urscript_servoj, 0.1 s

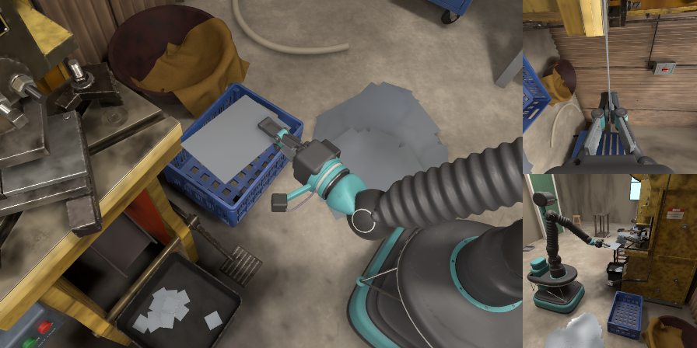R joints -36 4 132 59 -58 54, 583 167 720, 98 -19 -9, 9 -1 100, 0. Torso joints 122. Camera 375 523 1332, 24 -40 -89, -81 -58 4
servoj([-0.6209, 0.0753, 2.3112, 1.0286, -1.0088, 0.9369])
rq_move(254)
set_torso([0.122])

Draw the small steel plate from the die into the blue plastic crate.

servoj([-0.4298, 0.0719, 2.3673, 0.7913, -0.8293, 1.0865])
rq_move(255)
